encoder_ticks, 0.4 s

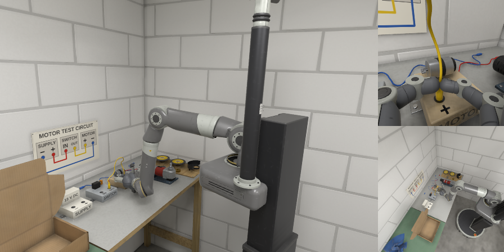R joints -21 78 0 93 56 -91 115, 787 130 933, 98 -14 -11, -14 -99 -3, 0, tips 0 -14 158, 30 108 169, 0 8 160, -30 108 169. Torso joints 918. Base. Camera -461 848 1561, 69 -69 -22, -71 -71 3
1815,2934,2046,3112,2687,1015,3353,0,0,-14,158,30,108,169,0,8,160,-30,108,169,918,0,0,2048

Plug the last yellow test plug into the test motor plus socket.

1814,2936,2047,3109,2687,1016,3351,9,0,-19,157,30,124,158,0,17,160,-30,124,158,918,0,0,2048
